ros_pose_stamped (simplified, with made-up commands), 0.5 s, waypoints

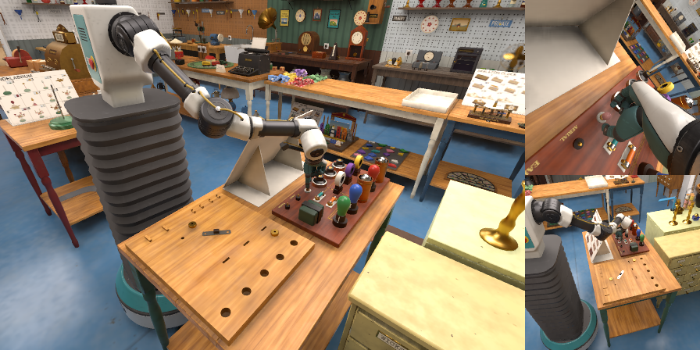R 411 -568 43, -4 -4 -100, 87 49 -5, 23, tips 15 20 124, 15 74 126, 6 43 74, -10 40 66, -22 39 59. Base. Camera -309 -1099 597, 57 64 -51, 75 -66 1
pose: {position: {x: 0.4108, y: -0.5681, z: 0.0433}, orientation: {x: -0.502, y: -0.864, z: 0.027, w: 0.008}}
gripper: {position: 0.0231}
thumb: {thumb_x: 0.0149, thumb_y: 0.0203, thumb_z: 0.1241}
index: {index_x: 0.0153, index_y: 0.0736, index_z: 0.1256}
middle: {middle_x: 0.0059, middle_y: 0.0433, middle_z: 0.0743}
ring: {ring_x: -0.0096, ring_y: 0.0400, ring_z: 0.0656}
little: {little_x: -0.0217, little_y: 0.0393, little_z: 0.0591}
base: {forward: 0.0000, left: 0.0000, turn_left: 0.000}

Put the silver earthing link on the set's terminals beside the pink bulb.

pose: {position: {x: 0.4101, y: -0.5679, z: 0.0766}, orientation: {x: -0.502, y: -0.864, z: 0.027, w: 0.008}}
gripper: {position: 0.0234}
thumb: {thumb_x: 0.0150, thumb_y: 0.0203, thumb_z: 0.1241}
middle: {middle_x: 0.0059, middle_y: 0.0432, middle_z: 0.0743}
ring: {ring_x: -0.0097, ring_y: 0.0406, ring_z: 0.0651}
little: {little_x: -0.0216, little_y: 0.0392, little_z: 0.0591}
base: {forward: 0.0001, left: -0.0002, turn_left: 0.000}
